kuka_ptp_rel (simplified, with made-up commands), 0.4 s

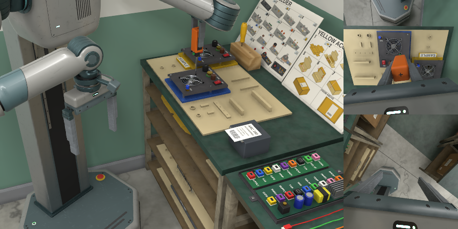R joints 66 49 -69 129 -100 102 -104, 467 -231 300, 0 0 -100, 0 -100 0, 128. L joints 73 15 106 128 -70 -91 -74, 201 600 215, 0 0 -100, -94 33 0, 42. Torso joints 842. Base. Camera 1230 -819 1027, -52 64 -57, 77 64 1

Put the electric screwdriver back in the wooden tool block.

R: PTP_REL {A1 0.03, A2 -0.06, A3 -0.01, A4 -0.01, A5 0.01, A6 0.04, A7 0.05}
L: PTP_REL {A1 1.86, A2 5.32, A3 -5.11, A4 -11.67, A5 -4.93, A6 -0.13, A7 5.31}
L: GRIP(31.7)
